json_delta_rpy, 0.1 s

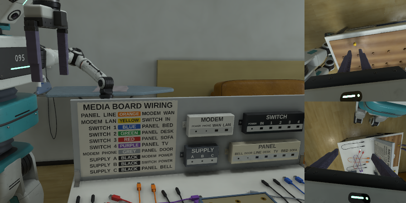R 342 -149 453, 0 0 -100, 0 100 0, 128. L 329 354 87, 4 -14 -99, 95 30 0, 28. Base. Camera 692 -777 538, -12 97 -23, 99 13 2

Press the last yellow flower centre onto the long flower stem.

{"left": {"position": {"x": -0.1, "y": 0.3, "z": -7.7}}}
